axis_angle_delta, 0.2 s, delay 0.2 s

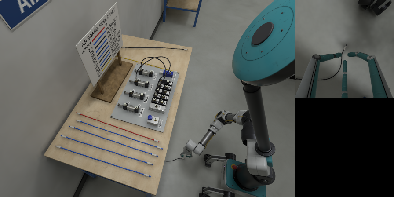R 461 -111 150, 0 0 -100, -18 98 0, 23, tips 0 -18 199, 16 9 199, -15 9 200. Base. Camera 659 445 1841, 17 -53 -83, -95 -30 -1

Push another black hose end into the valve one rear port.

position: 1.7 0.6 -7.5; rotation: 0.03 0.07 1.00 2.3; gripper: 2.3; thumb: 0.0 0.0 0.0; index: -0.1 0.0 0.0; middle: 0.0 0.0 0.0
base: 0.0 0.0 0.0
